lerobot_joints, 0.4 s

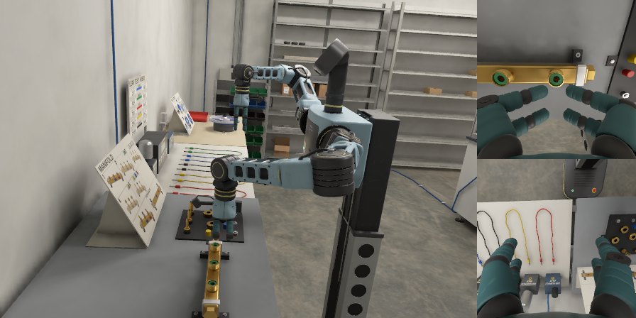R joints -3 119 23 120 -55 91 127, 363 -306 300, 0 0 -100, 0 100 0, 112, tips 19 -66 131, 19 66 131, -19 66 131, -19 -66 131. L joints 109 75 -120 119 -91 78 -46, 404 312 90, 0 0 -100, 2 -100 0, 21, tips 19 19 110, 19 -18 109, -19 -18 109, -19 17 109. Torso joints 749. Base. Camera 396 1271 639, -2 -95 -30, -100 0 7
{"right_j1.pos": -3.0, "right_j2.pos": 119.4, "right_j3.pos": 23.3, "right_j4.pos": 119.6, "right_j5.pos": -55.0, "right_j6.pos": 90.9, "right_j7.pos": 126.9, "right_grip.pos": 100, "right_thumb_x.pos": 18.6, "right_thumb_y.pos": -65.9, "right_thumb_z.pos": 131.2, "right_index_x.pos": 18.6, "right_index_y.pos": 65.7, "right_index_z.pos": 131.2, "right_middle_x.pos": -18.6, "right_middle_y.pos": 65.7, "right_middle_z.pos": 131.2, "right_ring_x.pos": -18.6, "right_ring_y.pos": -65.7, "right_ring_z.pos": 131.2, "left_j1.pos": 109.2, "left_j2.pos": 74.9, "left_j3.pos": -119.7, "left_j4.pos": 119.0, "left_j5.pos": -91.1, "left_j6.pos": 77.6, "left_j7.pos": -45.8, "left_grip.pos": 18, "left_thumb_x.pos": 18.6, "left_thumb_y.pos": 18.7, "left_thumb_z.pos": 109.6, "left_index_x.pos": 18.6, "left_index_y.pos": -18.1, "left_index_z.pos": 109.1, "left_middle_x.pos": -18.6, "left_middle_y.pos": -17.6, "left_middle_z.pos": 109.0, "left_ring_x.pos": -18.6, "left_ring_y.pos": 17.3, "left_ring_z.pos": 108.6, "t1.pos": 748.7, "forward.pos": 0.0, "left.pos": 0.0, "turn_left.pos": 0.0}

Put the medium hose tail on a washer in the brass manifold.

{"right_j1.pos": -3.0, "right_j2.pos": 119.5, "right_j3.pos": 23.3, "right_j4.pos": 119.5, "right_j5.pos": -55.0, "right_j6.pos": 90.9, "right_j7.pos": 126.9, "right_grip.pos": 100, "right_thumb_x.pos": 18.6, "right_thumb_y.pos": -65.8, "right_thumb_z.pos": 131.2, "right_index_x.pos": 18.6, "right_index_y.pos": 65.7, "right_index_z.pos": 131.2, "right_middle_x.pos": -18.6, "right_middle_y.pos": 65.7, "right_middle_z.pos": 131.2, "right_ring_x.pos": -18.6, "right_ring_y.pos": -65.7, "right_ring_z.pos": 131.2, "left_j1.pos": 110.5, "left_j2.pos": 75.3, "left_j3.pos": -118.2, "left_j4.pos": 119.2, "left_j5.pos": -89.5, "left_j6.pos": 80.1, "left_j7.pos": -46.1, "left_grip.pos": 19, "left_thumb_x.pos": 18.6, "left_thumb_y.pos": 18.7, "left_thumb_z.pos": 109.7, "left_index_x.pos": 18.6, "left_index_y.pos": -18.2, "left_index_z.pos": 109.0, "left_middle_x.pos": -18.6, "left_middle_y.pos": -17.9, "left_middle_z.pos": 109.1, "left_ring_x.pos": -18.6, "left_ring_y.pos": 17.4, "left_ring_z.pos": 108.5, "t1.pos": 748.7, "forward.pos": 0.0, "left.pos": 0.0, "turn_left.pos": 0.0}
